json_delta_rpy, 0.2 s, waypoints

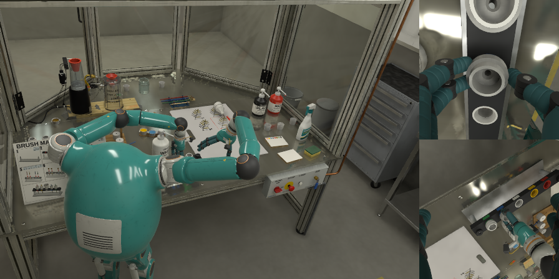R 243 -380 343, 4 41 -91, -20 90 39, 126, tips 0 -75 146, 12 74 147, -12 74 147. L 410 -185 126, 3 1 -100, -82 -57 -3, 34, tips 0 25 144, 12 -25 146, -12 -25 146. Base. Camera -1041 -424 1334, 81 5 -58, 13 -99 11

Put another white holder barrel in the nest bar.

{"right": {"position": {"x": 0.7, "y": 0.5, "z": -0.4}, "thumb": {"thumb_x": 0.0, "thumb_y": 0.1, "thumb_z": 0.0}, "index": {"index_x": 0.0, "index_y": -0.1, "index_z": 0.0}, "middle": {"middle_x": 0.0, "middle_y": -0.1, "middle_z": 0.0}}, "left": {"position": {"x": 0.3, "y": 0.0, "z": -1.8}, "rotation": {"roll": 0.0, "pitch": 0.1, "yaw": 0.0}, "grip": 0.17, "thumb": {"thumb_x": 0.0, "thumb_y": 1.2, "thumb_z": 0.0}, "index": {"index_x": 0.0, "index_y": -1.0, "index_z": 0.0}, "middle": {"middle_x": 0.0, "middle_y": -1.0, "middle_z": 0.0}}, "base": {"forward": 0.1, "left": -0.1, "turn_left": 0.0}}
